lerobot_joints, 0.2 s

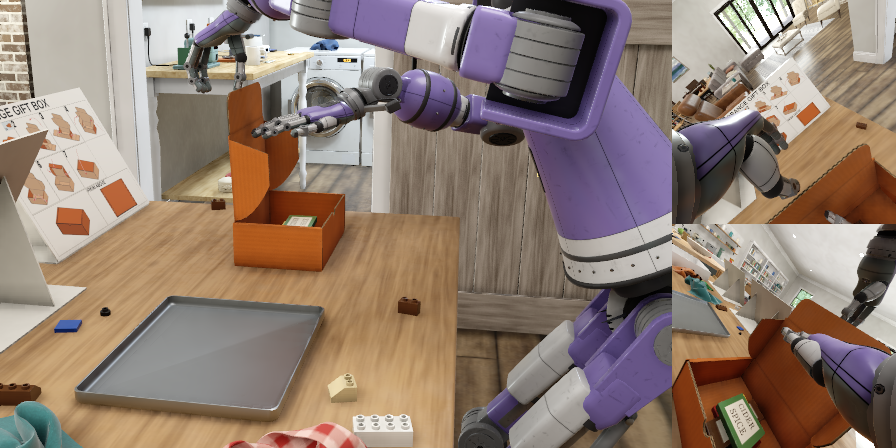R joints 24 56 1 130 65 -49 -4, 459 -199 944, 31 25 -92, 73 55 40, 30, tips 56 104 74, 27 143 97, 4 153 102, -18 144 98. L joints 129 -14 -86 47 68 -79 56, 608 -177 1087, -3 1 -100, -99 12 3, 48, tips 15 -16 124, 21 -78 125, 4 -79 125, -12 -79 122. Torso joints 416. Base. Camera 129 1193 1248, 18 -94 -29, -98 -19 1
{"right_j1.pos": 23.8, "right_j2.pos": 55.9, "right_j3.pos": 0.7, "right_j4.pos": 130.4, "right_j5.pos": 64.8, "right_j6.pos": -48.6, "right_j7.pos": -3.6, "right_grip.pos": 31, "right_thumb_x.pos": 56.1, "right_thumb_y.pos": 103.8, "right_thumb_z.pos": 74.3, "right_index_x.pos": 26.9, "right_index_y.pos": 143.4, "right_index_z.pos": 97.0, "right_middle_x.pos": 3.9, "right_middle_y.pos": 153.4, "right_middle_z.pos": 101.6, "right_ring_x.pos": -17.7, "right_ring_y.pos": 144.4, "right_ring_z.pos": 97.6, "left_j1.pos": 128.9, "left_j2.pos": -14.4, "left_j3.pos": -85.9, "left_j4.pos": 47.4, "left_j5.pos": 68.3, "left_j6.pos": -78.8, "left_j7.pos": 56.4, "left_grip.pos": 50, "left_thumb_x.pos": 15.2, "left_thumb_y.pos": -15.7, "left_thumb_z.pos": 124.3, "left_index_x.pos": 21.0, "left_index_y.pos": -78.2, "left_index_z.pos": 125.4, "left_middle_x.pos": 4.2, "left_middle_y.pos": -78.6, "left_middle_z.pos": 124.9, "left_ring_x.pos": -12.5, "left_ring_y.pos": -79.0, "left_ring_z.pos": 121.5, "t1.pos": 415.9, "forward.pos": 0.0, "left.pos": 0.0, "turn_left.pos": 0.0}

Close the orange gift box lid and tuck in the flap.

{"right_j1.pos": 24.2, "right_j2.pos": 55.6, "right_j3.pos": 0.5, "right_j4.pos": 130.1, "right_j5.pos": 64.8, "right_j6.pos": -48.2, "right_j7.pos": -4.0, "right_grip.pos": 31, "right_thumb_x.pos": 56.0, "right_thumb_y.pos": 103.9, "right_thumb_z.pos": 74.3, "right_index_x.pos": 27.0, "right_index_y.pos": 143.0, "right_index_z.pos": 97.1, "right_middle_x.pos": 3.9, "right_middle_y.pos": 153.4, "right_middle_z.pos": 101.6, "right_ring_x.pos": -17.8, "right_ring_y.pos": 145.2, "right_ring_z.pos": 97.1, "left_j1.pos": 128.6, "left_j2.pos": -14.1, "left_j3.pos": -86.3, "left_j4.pos": 48.0, "left_j5.pos": 68.3, "left_j6.pos": -78.3, "left_j7.pos": 56.9, "left_grip.pos": 50, "left_thumb_x.pos": 15.4, "left_thumb_y.pos": -15.5, "left_thumb_z.pos": 124.3, "left_index_x.pos": 21.0, "left_index_y.pos": -78.2, "left_index_z.pos": 125.2, "left_middle_x.pos": 4.2, "left_middle_y.pos": -78.7, "left_middle_z.pos": 124.9, "left_ring_x.pos": -12.5, "left_ring_y.pos": -79.4, "left_ring_z.pos": 121.4, "t1.pos": 415.4, "forward.pos": 0.0, "left.pos": 0.0, "turn_left.pos": 0.0}
